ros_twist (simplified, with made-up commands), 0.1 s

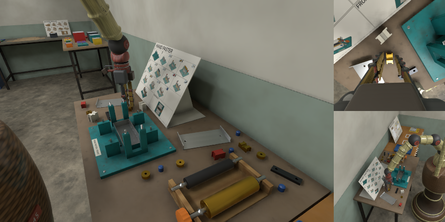R 340 556 29, 0 0 -100, -19 -98 0, 36. Base. Camera 484 -253 433, 5 87 -49, 100 -7 -3

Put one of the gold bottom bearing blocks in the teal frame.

twist: {linear: {x: 0.000, y: 0.000, z: 0.000}, angular: {x: 0.00, y: -0.04, z: 0.00}}
gripper: {position: 0.036}
cmd_vel: {linear: {x: 0.000, y: 0.000}, angular: {z: 0.00}}
